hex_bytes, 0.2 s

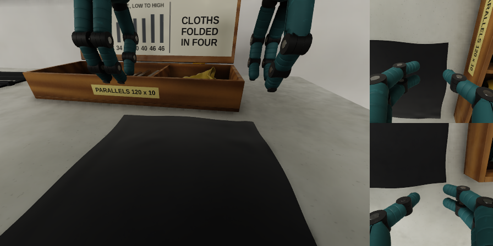R 119 50 227, 0 100 2, 14 -2 99, 34, tips 0 -26 145, 12 25 147, -12 25 147. L -101 47 254, 0 100 -1, 13 1 99, 34, tips 0 26 146, 12 -25 147, -12 -25 147. Base. Head 8 30. Camera 153, 0 50 87, 100 0 0

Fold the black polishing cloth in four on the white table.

80180581A800800800BB0800800800800800800800800800800800819800800800BAB800800800800800800800800800800800800800800
